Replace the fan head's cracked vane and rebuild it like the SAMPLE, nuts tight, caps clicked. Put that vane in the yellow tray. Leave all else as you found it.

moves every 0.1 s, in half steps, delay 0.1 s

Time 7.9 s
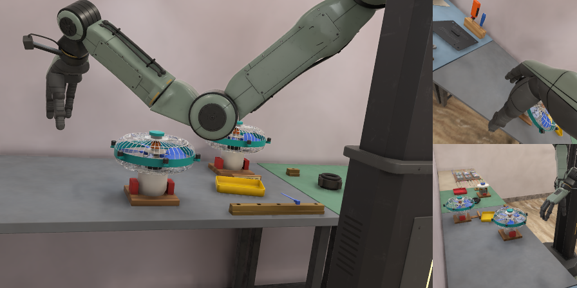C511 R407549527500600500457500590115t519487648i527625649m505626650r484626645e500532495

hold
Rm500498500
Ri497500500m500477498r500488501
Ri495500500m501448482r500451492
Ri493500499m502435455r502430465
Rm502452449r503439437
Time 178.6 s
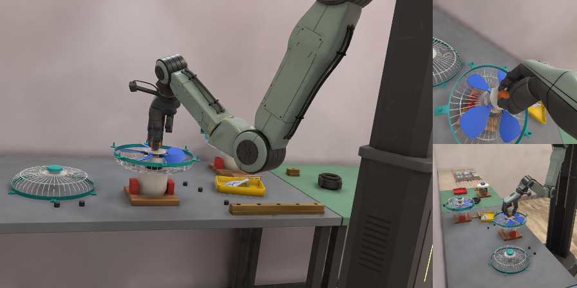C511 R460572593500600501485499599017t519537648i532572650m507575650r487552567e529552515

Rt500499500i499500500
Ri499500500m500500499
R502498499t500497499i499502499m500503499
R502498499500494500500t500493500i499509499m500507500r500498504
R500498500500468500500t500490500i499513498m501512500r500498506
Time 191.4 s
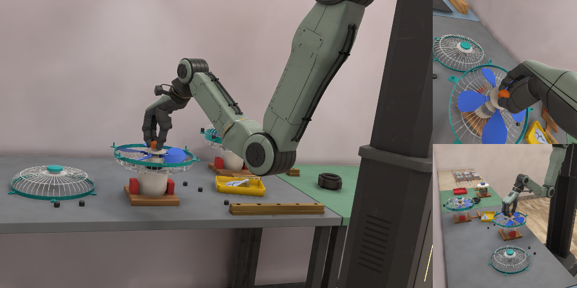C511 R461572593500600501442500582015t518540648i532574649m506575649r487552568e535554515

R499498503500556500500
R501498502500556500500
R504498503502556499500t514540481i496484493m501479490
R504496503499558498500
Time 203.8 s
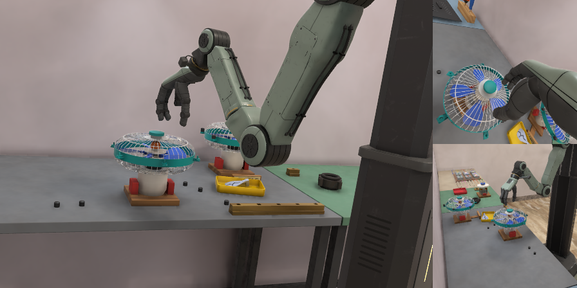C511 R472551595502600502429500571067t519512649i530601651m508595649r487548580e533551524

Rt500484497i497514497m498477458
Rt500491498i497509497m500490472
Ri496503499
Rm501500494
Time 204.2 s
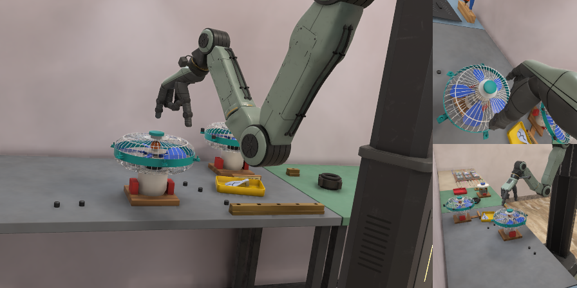C511 R472551595502600502429500571081t519488647i524625649m506553595r487548580e533551524

Rm501500498
hold
R501498502t500507502i500498501
R504496505t500511502i500495502
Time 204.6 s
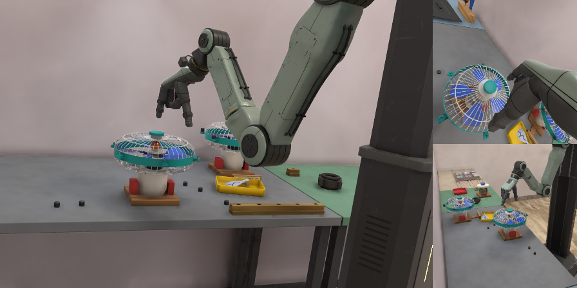C511 R472551595502600502429500571083t519487647i520625648m508553590r487548580e533551524

R511496508t500513501i500492501
R519500516t500512500i500490501
R527506520t500509500i500490500
R538516524t500509500
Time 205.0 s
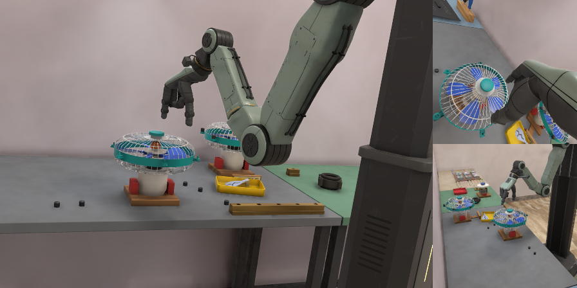C511 R475551597502600502429500571062t519502649i520614651m508553590r487548580e534551525

R545524525t500510500i500494499
R549528523t500511500i500493500
R549530519t500510500i500491500
R550534516t500509500i500490500
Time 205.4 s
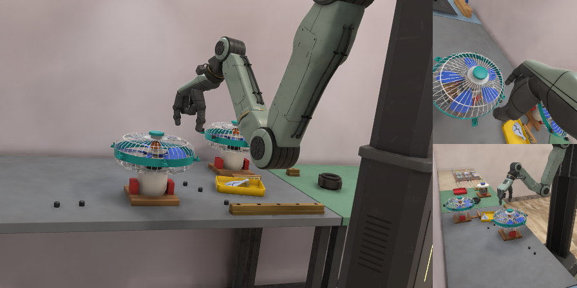C511 R485556602502600502429500571046t519514649i520605650m508553590r487548580e539552524

R553536512t500509500i499489500
R551538509500498500500t500508500i499489500
R548538503500494500500t500509500i500489500
R548540499502490499500t500508500i501489500
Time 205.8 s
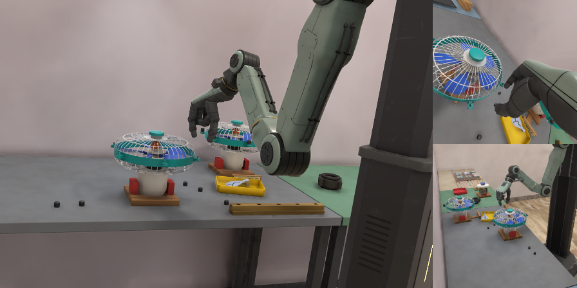C511 R496565605502600502428500570029t519524649i519592650m508553590r487548580e545554520

R547542497504484498500t500501499i500496499
R547542495504480498500t501510498i501488498m500500497r500501498
R545544492503480496500t500501500i500497500m500499500r499500500
R542544491503480496500t500503500i500497500m500499500
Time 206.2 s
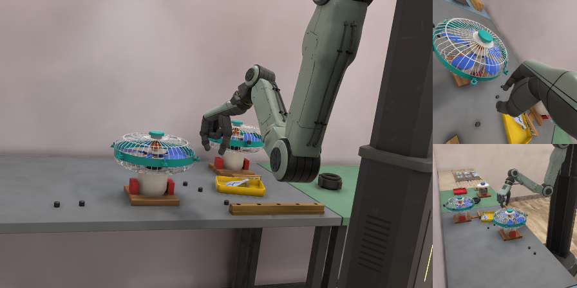C511 R506574604502600504420499560015t520532648i520581649m508553588r487549579e550556514

R537544489504478498500t501511497i502489497m500500498r500500498
R534546488502478499500t500501500i500498500m500501501r501500500
R533548486501480497500t500508498i501492498m500501498r500500498
R531550485503480496500t499493502i499507502m500500502r500500502
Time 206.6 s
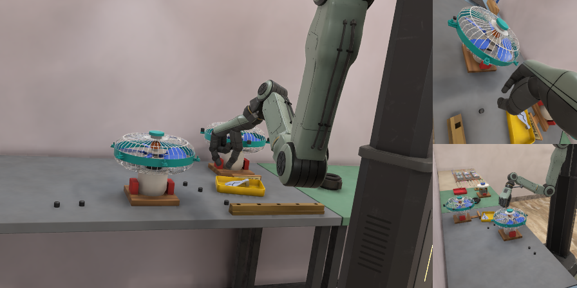C511 R514583602502600506412499548005t520539647i521573648m508552587r487549578e554557510

R526554485504478498500
R521554488504480498500
R515550490502482499500
R510544493502486499500
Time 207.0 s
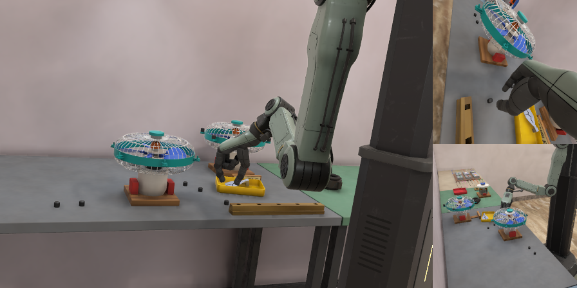C511 R520596599503600509405500531014t519533649i521580650m508552589r487549580e555558506

R505536496502490499500
R501526497501494497500
R502516499499496498500
R500508500500498500500
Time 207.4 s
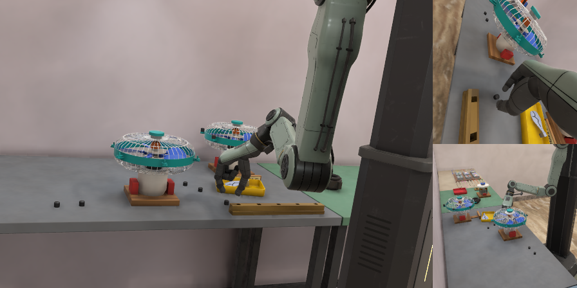C511 R521603598503599510403500524015t519532649i521580650m508552589r487549580e556558505

hold
hold
R500500500
R498514501
R494528501t500503500i499499500
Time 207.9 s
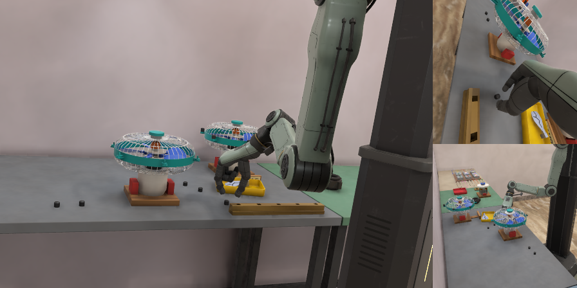C511 R521604598503599511403500524015t519532649i521580650m508552589r487549580e556558505

R492532502t500506500i500496500
R495528503
R496516502t500505500i500495500
Rt500504500i500496500
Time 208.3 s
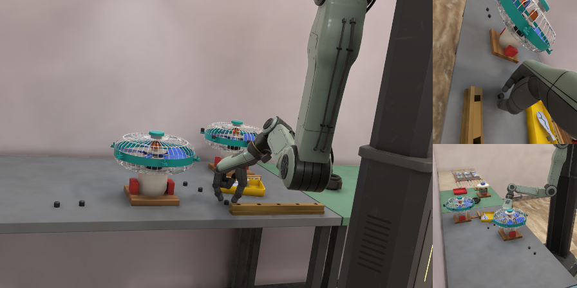C511 R520610599503599510403500524009t519537649i521577650m508552589r487549580e555558505

R499500498t500504500i500496500
Rt500504500i501495500
Rt500504500i501495500
Rt500502499i500498499
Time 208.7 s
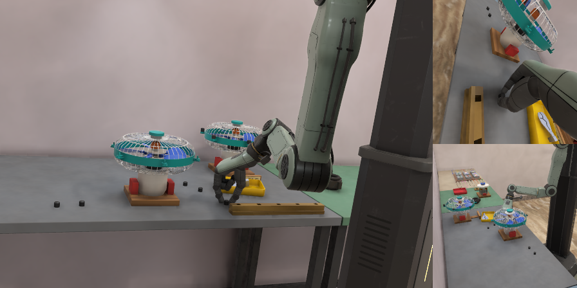C511 R520611599503599511403500524003t519541649i521573650m508552589r487549580e555558505

Rt501506498i501495498m500500497r500500497
Rm500500496r500500496
R500498500t501507498i501494498
R498482496500498500500m500500496r500500497
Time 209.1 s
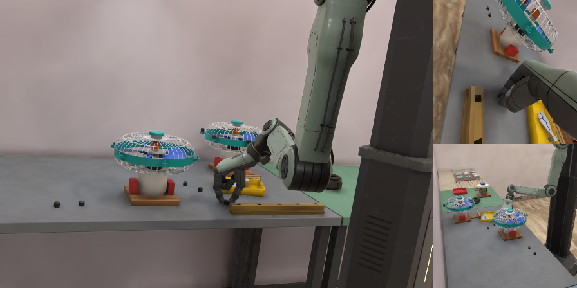C511 R520611599503599511403500524001t520542649i522572650m508552587r487549577e555558505

R497460488500494500500m500500496r500500497
R489440477500490500500m500500496r500500497
R482428462500486500500m500500496r500500497
R474422455500484500500m500500496r500501497
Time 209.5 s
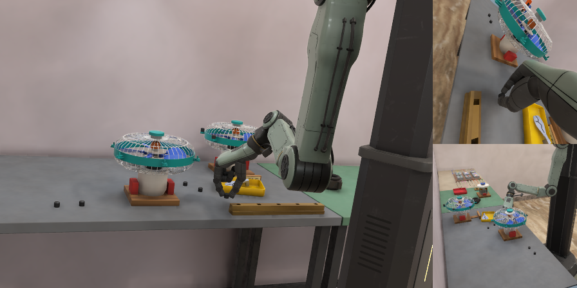C511 R518603596502599511402500520001t520542648i521572650m508552582r487549574e555558504

R467422449498484501500
R461426446497482499500
R454430446497480499500m500501499r500501498
R448434447498480501500
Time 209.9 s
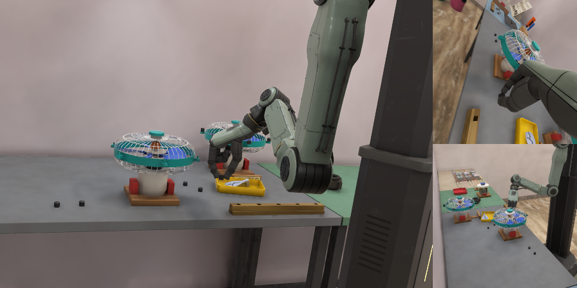C511 R511586585501599512400500507001t520542648i521572650m508553579r487550571e555558502

R442440448498480501500
R434446450498480501500
R427450453498480501500
R419460457498482501500
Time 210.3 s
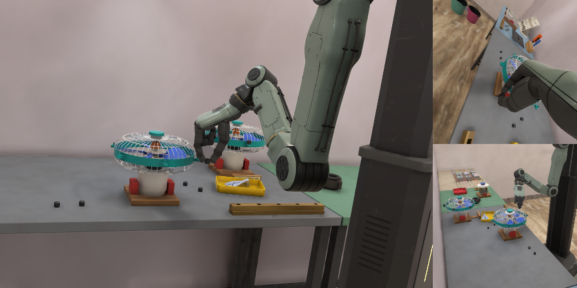C511 R499572573500599512400501492001t520542648i521572650m508553578r487550569e552558504

R414470464498482501500
R411484472498484501500
R417498480497486504500
R439510489497490504500
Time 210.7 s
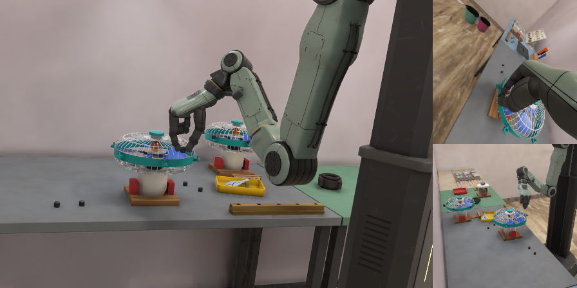C511 R480565565499599511402502479001t520542648i521572650m508553578r487550569e546557510

R462514496499494503500
R484510499
hold
hold
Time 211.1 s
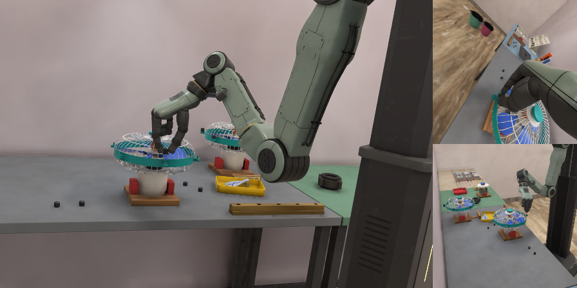C511 R471568564498599510403500474001t520542648i521572650m508553578r487550569e543556512

R504510494
R507518488
R505516491
R497510499
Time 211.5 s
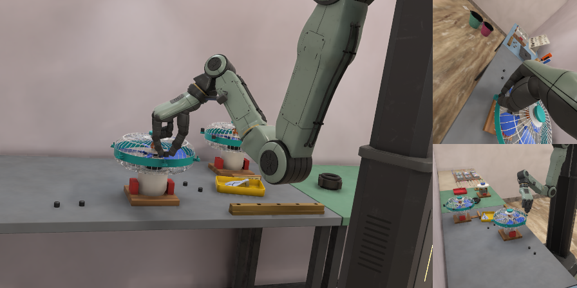C511 R472569563497599510403500474001t520542648i521572650m508553578r487550569e544556509

R493508503
R493508503
R498510501
R502512499
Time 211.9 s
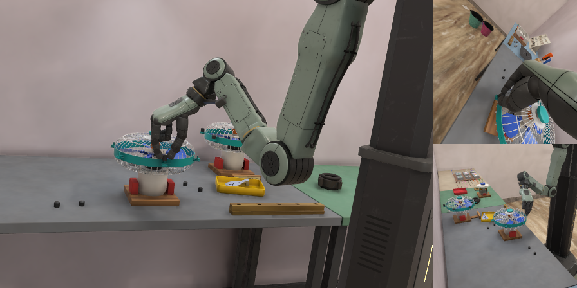C511 R471572563497599510403500474001t520542648i521572650m508553578r487550569e545557509

R502508499
hold
hold
R500500500500498500500t500503499i500497499
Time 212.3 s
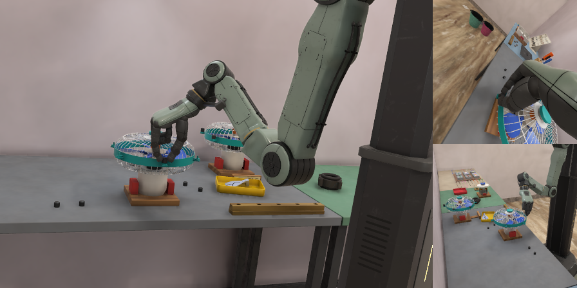C511 R471573562497599510403500474001t520542648i521572650m508553578r487550569e545557508

Rt499500500i500501500
Rt500499500
hold
Rt501499500i500501500
